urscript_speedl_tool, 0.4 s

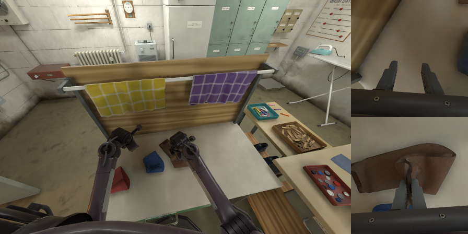R 7 656 342, -3 98 19, 53 18 -83, 7. L -259 624 395, -8 91 40, 66 34 -66, 40. Base. Head 9 45. Camera 1525, 0 71 71, 100 0 0

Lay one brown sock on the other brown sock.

speedl(in_tool([0.008, -0.039, 0.082, 0.00, 0.00, -0.29]), a=5) # right
rq_move(246) # right
speedl(in_tool([0.000, 0.000, 0.000, 0.00, 0.00, 0.00]), a=5) # left
rq_move(161) # left
set_base([0.000, 0.000, 0.000])
set_head([0.00, 0.00])
